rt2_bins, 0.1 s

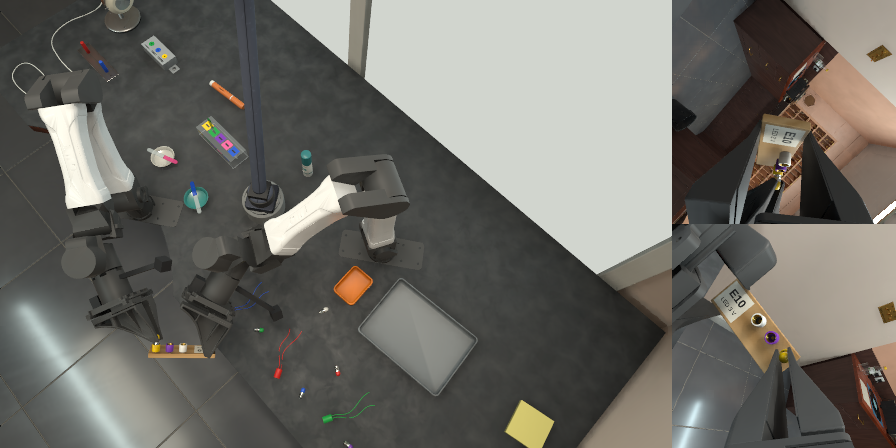R 364 -97 987, 77 55 -32, 46 -15 87, 9. L 364 -5 939, 88 -36 -30, 42 34 84, 43. Camera 430 252 1896, -35 -6 -93, -18 98 0

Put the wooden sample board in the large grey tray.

0 128 127 128 132 128 126 178 128 128 128 128 128 128 126
